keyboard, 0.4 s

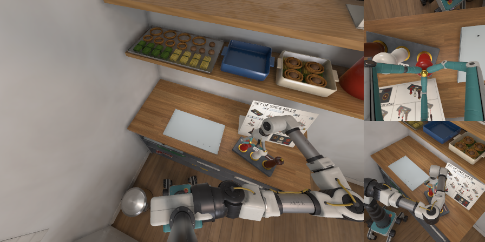R 456 880 304, 0 100 0, -54 0 84, 14, tips 0 -13 167, 12 7 167, -11 6 168. Base. Camera 1009, -1 87 49, 100 1 0

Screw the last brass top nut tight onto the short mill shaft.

> e1 x14 thumb 0 0 2 middle 0 0 -1
